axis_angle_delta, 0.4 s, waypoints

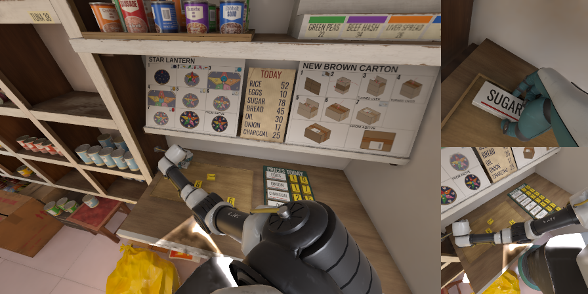R 636 -328 25, 16 8 -98, 55 -83 2, 27, tips 15 19 124, 15 78 125, 6 44 74, -10 40 66, -21 39 60. Base. Head -45 40. Camera 52 -64 660, 54 -54 -65, -71 -71 0

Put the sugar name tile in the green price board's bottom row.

position: -0.1 0.1 -0.2; rotation: 0.73 0.68 0.06 0.4; gripper: 0.9; thumb: 0.1 1.0 -0.2; index: 0.1 -1.1 -0.1; middle: 0.0 0.0 -0.3; ring: 0.0 0.0 -0.3; little: 0.0 0.0 -0.2
base: 0.0 0.0 0.0
